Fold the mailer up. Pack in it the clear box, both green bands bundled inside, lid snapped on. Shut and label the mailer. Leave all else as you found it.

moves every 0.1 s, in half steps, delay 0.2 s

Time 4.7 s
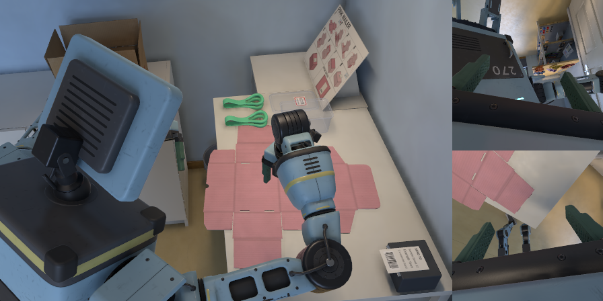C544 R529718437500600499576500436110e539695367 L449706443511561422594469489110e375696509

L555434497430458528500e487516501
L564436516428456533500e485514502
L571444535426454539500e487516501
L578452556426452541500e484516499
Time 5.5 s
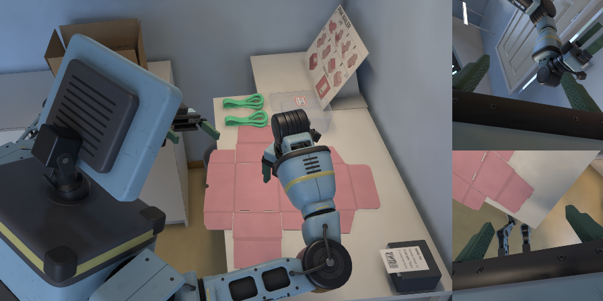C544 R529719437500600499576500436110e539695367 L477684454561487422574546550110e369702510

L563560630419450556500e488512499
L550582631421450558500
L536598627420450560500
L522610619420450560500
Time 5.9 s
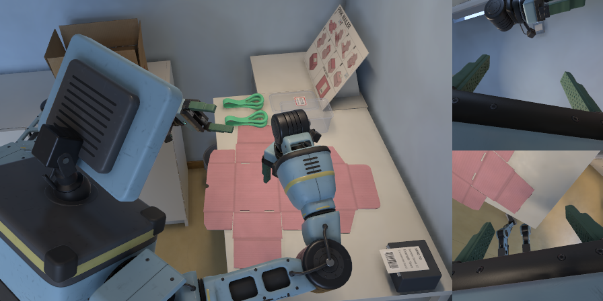C544 R529718437500600499576500436110e539695367 L492694481591485461527592527110e366705510

L507620608419450558500
L491620595422448555500
L477618581423448553500
L466612567425446551500
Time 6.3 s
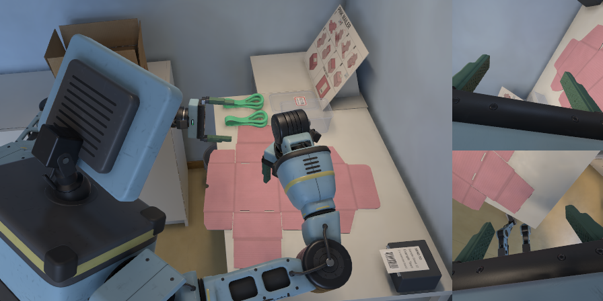C544 R529719437500600499576500436110e539695367 L495718505599516498484594470110e364705510

L457602554428444548500e508490500
L451590542432444543500e512482501
L444576534437442540500e512478501
L441566525443440540500e514480502
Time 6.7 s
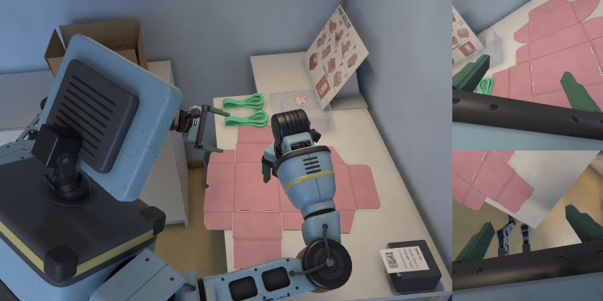C544 R529718437500600499576500436110e539695367 L485743520579559517482549414110e365703510

L442552515448442537500e516480501
L441542508455444535500e515480500
L443528504462448533500e513478499
L442526498466450532500e515482500
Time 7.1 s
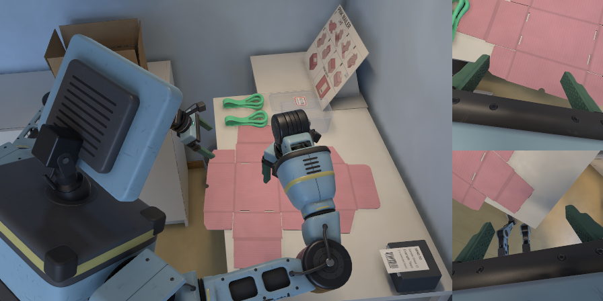C544 R529718437500600499576500436110e539695367 L474754523555582518511514402110e367700510

L447514495471452529500e513482499
L448512491474456526500e508484500
L453504491478460525500e506484500
L457502492481464524500e511488499
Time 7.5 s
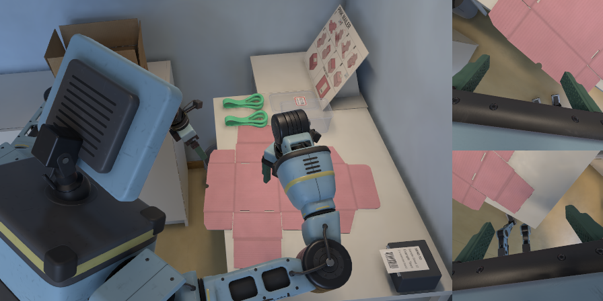C544 R529719437500600499576500436110e539695367 L462759523528595512546498411110e370696510

L463498491486468521500e509488498
L467498491489474518500e506490500
L474498490489478516500e506492500
L479496492492482512500
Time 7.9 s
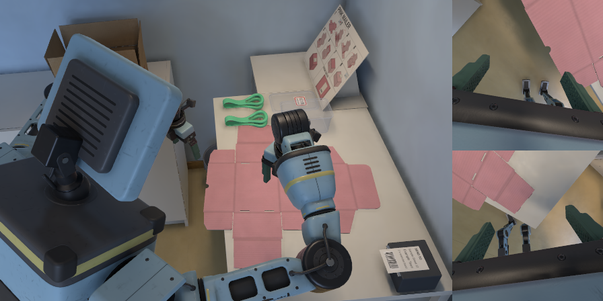C544 R529718437500600499576500436110e539695367 L453759521510599505568497427110e371693510

L485496494495486509500
L488498497496492507500
L494498498497496503500
L498500499499498502500
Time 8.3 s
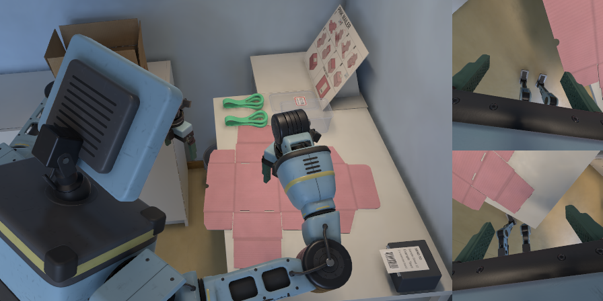C544 R529718437500600499576500436110e539695367 L449758519501600501577499436110e372691510

hold
L500500500
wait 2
B501502498
B502504495
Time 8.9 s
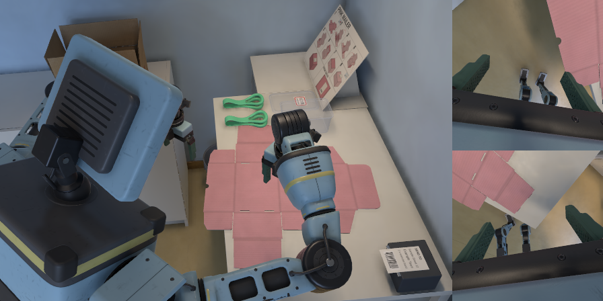C544 R529718437500600499576500436110e539695367 L448758519500600500578500437110e373691510

B504507492
B505510489
B506513485
B508516482
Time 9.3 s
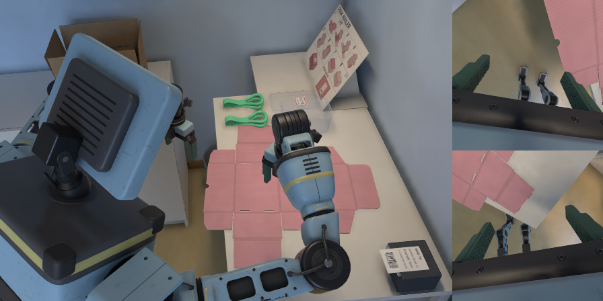C544 R530718437500600499575500434110e538695367 L450758521500600500577500436110e374691512

B509519479
B511521477
B512523474
B513525471
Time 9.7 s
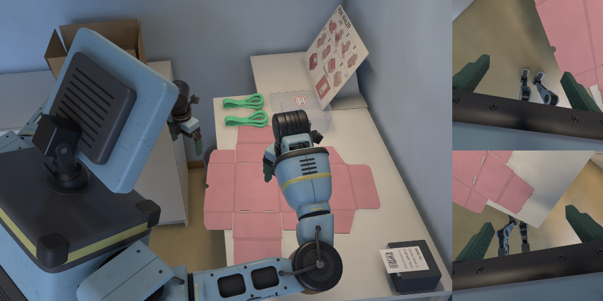C544 R530718437500600499571500430110e535695367 L454758525500600500573500431110e378691520

B514528469
B516530466
B517532464
B517533462
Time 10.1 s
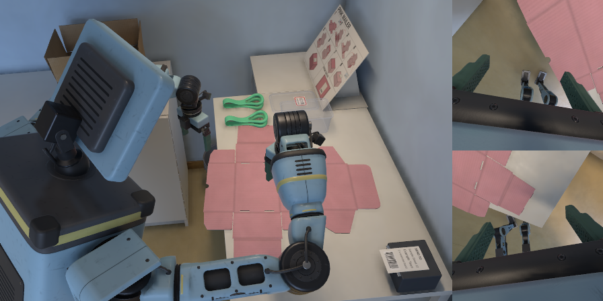C544 R530718437500600499565500424110e529695367 L463758531500600500566500425110e385691532

B518534461
B519535460
B520537458
B520538457
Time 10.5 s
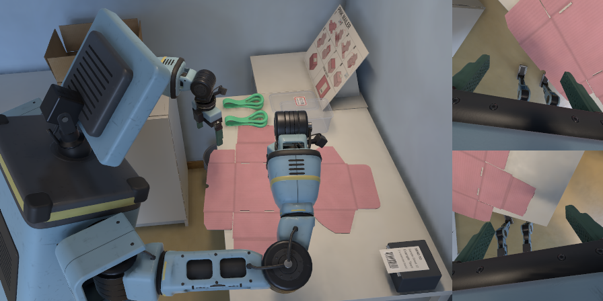C544 R530718437500600499556500417110e521695367 L474758539500600500557500418110e397691548

B520539456
B521539456
B521539455
B521539455
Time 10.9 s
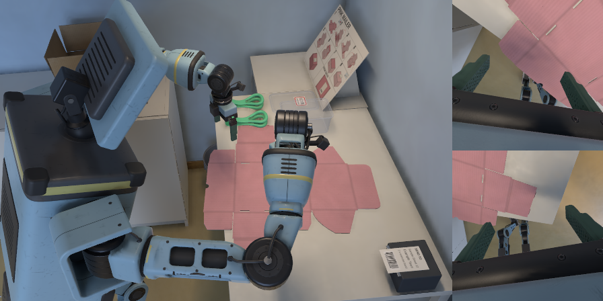C544 R530718437500600499545500410110e512695369 L488758545500600500546500411110e413691565

B521539455
B521539456
B520538457
B520537458
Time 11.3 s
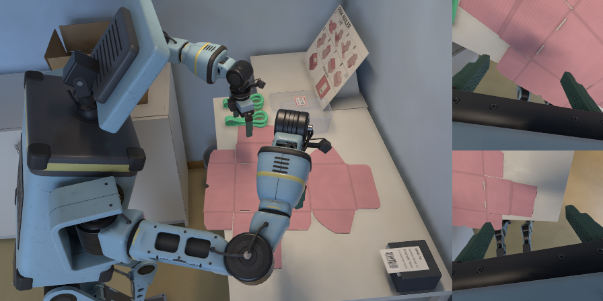C544 R531718437500600500532500405110e504695372 L504758550500600500534500406110e432691579

B519536458
B519535460
B518534461
B517533463
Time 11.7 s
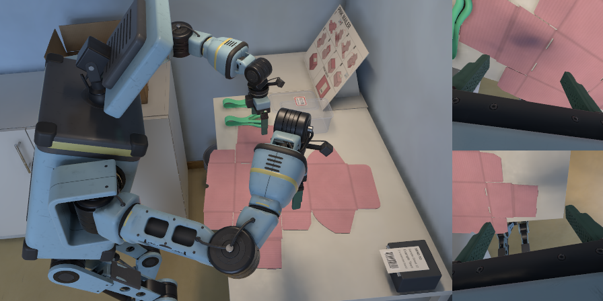C544 R531718437499600500520500402110e496695376 L519758553500600500522500402110e451691591

B516531465
B515529468
B514526470
B512524472
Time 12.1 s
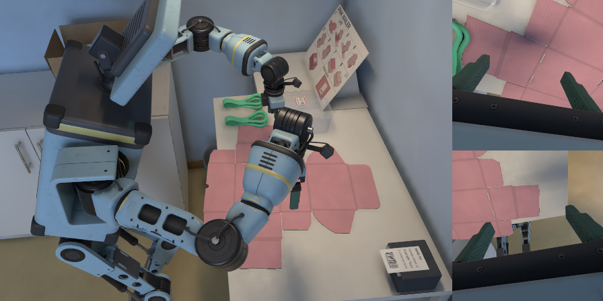C544 R531718438499600500509500400110e490695381 L532758553500600500511500401110e469691599

B511522474
B510520477
B509518481
B507515484
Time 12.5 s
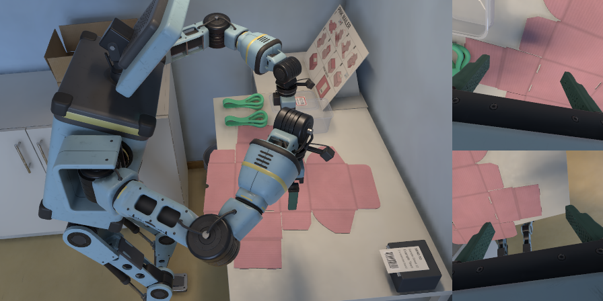C544 R531718437499600500500500400110e484695385 L542758553500600500502500400110e486691604

B506512487
B505509490
B503506493
hold
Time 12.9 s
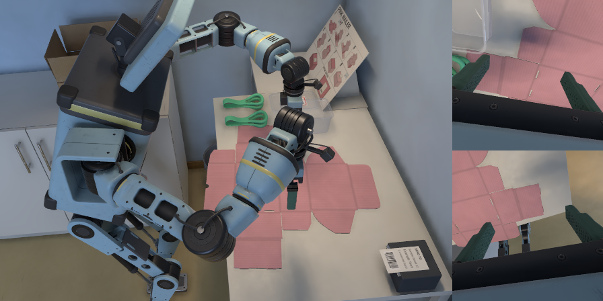C544 R532718437499600500496500400110e482695387 L547758552500600500498500400110e493691606

hold
hold
hold
hold
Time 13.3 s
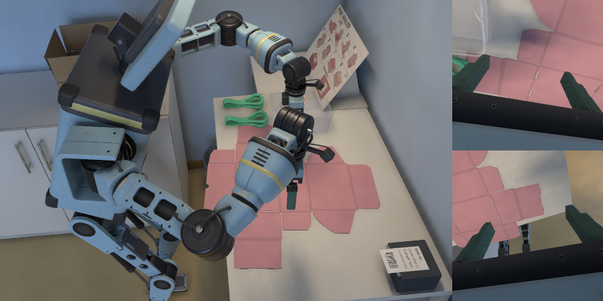C544 R531718437499600500495500400110e482695387 L548758552500600500497500400110e494691606

R508540523500500500460e505498505 L499520498500500500460
R516580546500500500460e506494508 L498538491500500500460
R519600556500500500460e512496516 L497550489500500500460
R520596554500500500460e516512523 L498546491500500500460
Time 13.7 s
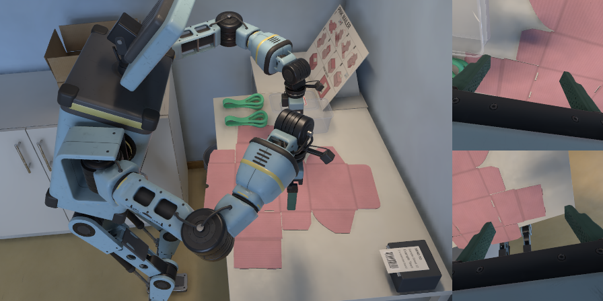C544 R533727442499600499495499400093e483695388 L547762551500600500497500400093e495693606

R519596551502498501460e520534531 L496548493500500500460
R518596553502498499460e521544537 L497546489500502500460
R520596554501500498460e519546541 L496548491500502500460
R520596554501500498465e520544545 L498546491500500500465
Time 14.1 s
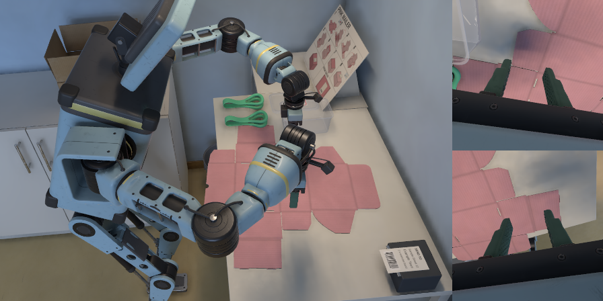C544 R537745452499600500496500400042e486698393 L547771550500600500497500400043e495697604

R520598554e517556549 L495550495
R521596552 L498546493
R517598549 L499548496
R516600544 L501546496
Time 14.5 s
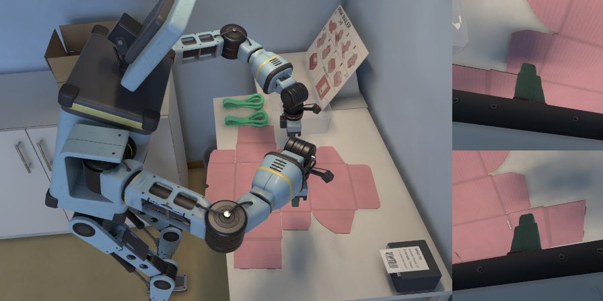C544 R541766463500600500496500400000e490708403 L546781548500600500497500400000e496702602

R512604532 L501548498
R507602519 L500546500
R502576507 L500540500
R502546501e497516512 L500532500
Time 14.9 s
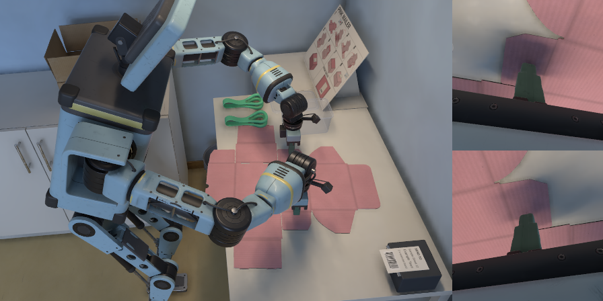C544 R544788471500600500496500400000e492720415 L546792547500600500497500400000e497708599

R502522501e499502504 L501520498
hold
hold
hold
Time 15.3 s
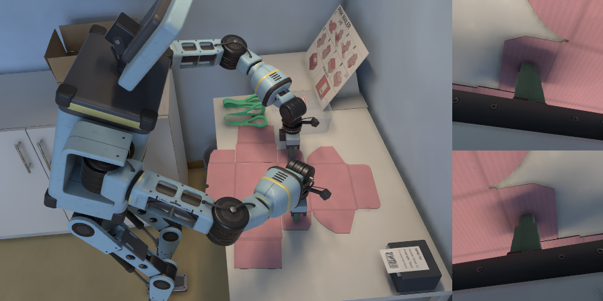C544 R544795472501600500496500400000e491723418 L546795547500600500497500400000e497710598

hold
hold
hold
R502522499
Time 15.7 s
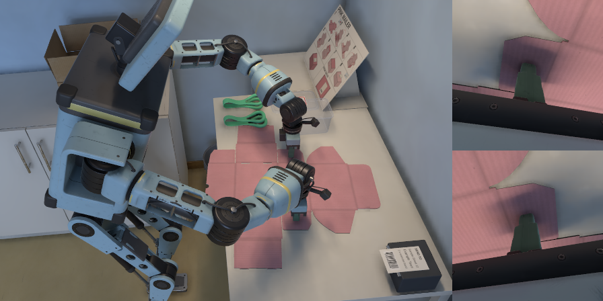C544 R544795472501600499496500400000e491723418 L546795547500600500497500400000e497711597

R513516489502498501500 L505516489500498500500
R527512479502496501500 L511512476500496500500
R542512464500494500500 L519512464498494501500e512504466
R548512457498492499500 L520512458498492501500e513504460
R547512453498492499500 L521512456498490499500
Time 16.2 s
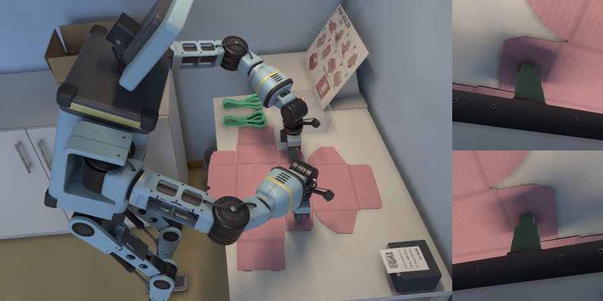C544 R547794470500600501499500400000e492723418 L547795545500600501499501400000e497711596

R546512455500492500500 L521512456498490499500
R541512460500492500500 L519512462498492499500
R535512466499494498500 L515512469498494499500
R521512477499496498500 L510512480
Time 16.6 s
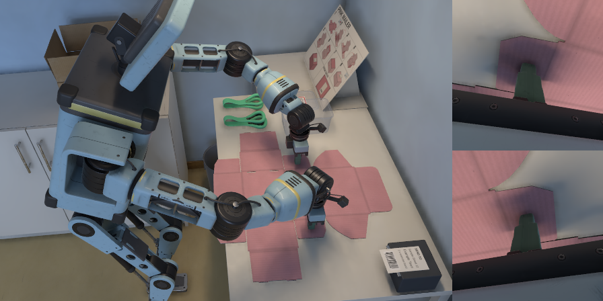C544 R556794462499600501505501400000e493722421 L552795537499600501505501400000e500711587

R511510482
R504498464
R502488436498502499500
R504486428
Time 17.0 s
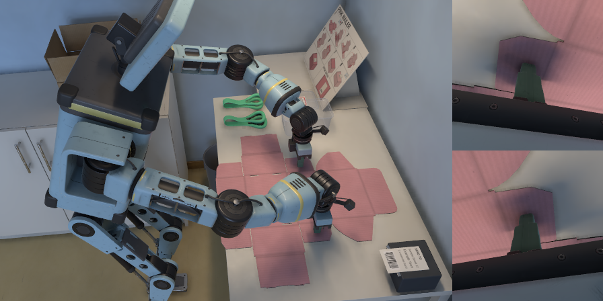C544 R559794459500600501508501400000e493721422 L553795534500600500507500400000e501712583

R505496439
R504516464
R502526486
R501520498
